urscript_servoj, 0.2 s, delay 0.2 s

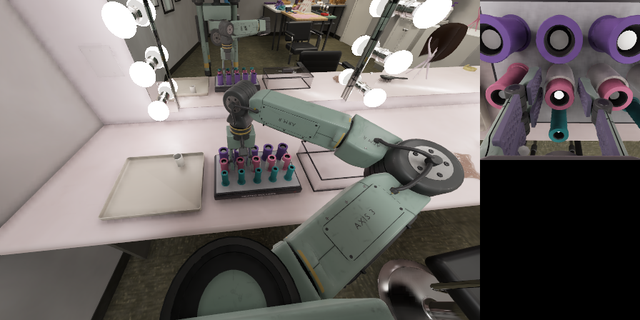R joints 71 101 -78 124 -74 93 -126, 611 -47 90, 0 0 -100, 0 -100 0, 43. Torso joints 567. Base. Head -6 49. Camera 234 -8 534, 66 -7 -75, -10 -100 0
servoj([1.2321, 1.7690, -1.3605, 2.1563, -1.2899, 1.6294, -2.1906])
rq_move(164)
set_torso([0.567])
set_base([0.000, 0.000, 0.0000])
set_head([-0.0993, 0.8514])

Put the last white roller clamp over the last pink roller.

servoj([1.1555, 1.8570, -1.2910, 2.0810, -1.1855, 1.6612, -2.0276])
set_base([0.000, 0.000, 0.0002])
